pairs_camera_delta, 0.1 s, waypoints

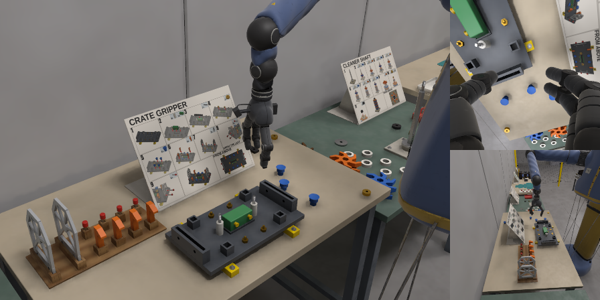R 99 4 1466, -3 86 50, -27 -49 83, 81, tips 0 -59 177, 15 44 174, -15 46 176. Base. Camera 919, 1 -86 -50

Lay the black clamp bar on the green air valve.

position x=+26 y=-48 z=+58 rotation rx=+0.0 ry=+10.3 rz=+5.6 grip=-24 thumb thumb_x=+0 thumb_y=+13 thumb_z=-3 index index_x=+0 index_y=-15 index_z=-14 middle middle_x=+0 middle_y=-15 middle_z=-16 | base forward=+0 left=+0 turn_left=+0.0
